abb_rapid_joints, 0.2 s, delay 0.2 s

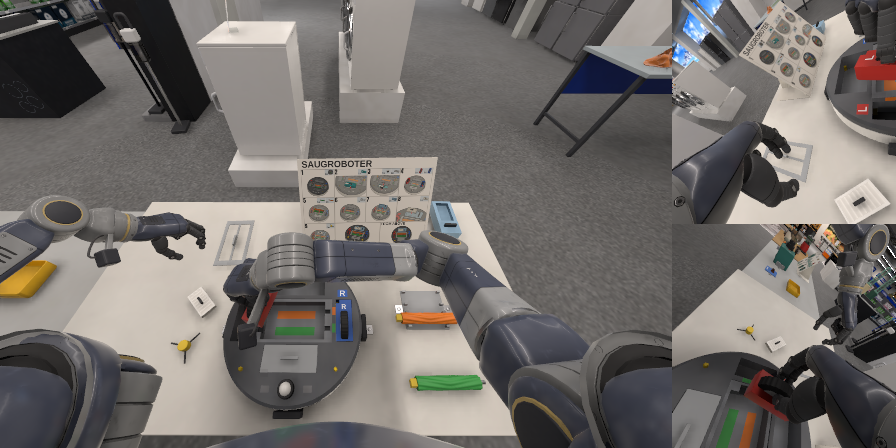R joints -6 58 -75 105 45 -77 25, 277 179 177, 0 -1 -100, 26 97 -1, 13, tips 15 33 124, 23 61 125, 6 61 125, -10 42 56, -22 41 51. L joints 92 89 -101 95 118 -54 -55, 413 385 168, -1 0 -100, -70 71 0, 39, tips 15 -20 124, 24 -74 125, 6 -74 125, -10 -40 66, -21 -39 60. Torso joints 616. Base. Head 0 52. Camera 108 3 670, 61 0 -79, 0 -100 0
T_ROB_R: MoveAbsJ [-5.8,57.8,-75.1,105.3,45.0,-77.3,25.1], vmax, fine, tool0;
T_ROB_R: g_MoveTo 12.8;
T_ROB_R: Set_thumb [14.9,33.2,123.8];
T_ROB_R: Set_index [23.3,61.0,125.1];
T_ROB_R: Set_middle [5.9,61.0,124.8];
T_ROB_R: Set_ring [-10.3,42.1,56.0];
T_ROB_R: Set_little [-21.8,41.0,51.2];
T_ROB_L: MoveAbsJ [92.1,88.7,-101.0,94.7,117.7,-54.2,-54.7], vmax, fine, tool0;
T_ROB_L: g_MoveTo 38.7;
T_ROB_L: Set_thumb [14.9,-20.1,124.4];
T_ROB_L: Set_index [23.9,-73.7,125.5];
T_ROB_L: Set_middle [5.9,-74.0,125.2];
T_ROB_L: Set_ring [-9.8,-40.3,66.2];
T_ROB_L: Set_little [-21.4,-39.2,59.8];
Set_torso [615.7];
Set_base [0.0,0.0,0.0];
Set_head [0.1,52.0];

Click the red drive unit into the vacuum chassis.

T_ROB_R: MoveAbsJ [-14.6,60.2,-75.0,93.8,52.3,-68.7,12.4], vmax, fine, tool0;
T_ROB_R: g_MoveTo 0.6;
T_ROB_R: Set_thumb [17.1,52.0,117.0];
T_ROB_R: Set_index [21.9,51.3,122.0];
T_ROB_R: Set_middle [5.5,52.0,120.8];
T_ROB_R: Set_ring [-10.5,42.4,55.8];
T_ROB_R: Set_little [-21.4,41.0,51.1];
T_ROB_L: MoveAbsJ [92.1,90.1,-101.6,95.3,118.9,-53.1,-54.7], vmax, fine, tool0;
T_ROB_L: g_MoveTo 38.5;
T_ROB_L: Set_thumb [15.0,-19.9,124.4];
T_ROB_L: Set_index [23.8,-74.0,125.4];
T_ROB_L: Set_middle [5.8,-74.0,125.1];
T_ROB_L: Set_ring [-9.8,-40.3,66.0];
T_ROB_L: Set_little [-21.0,-39.3,59.1];
Set_torso [612.1];
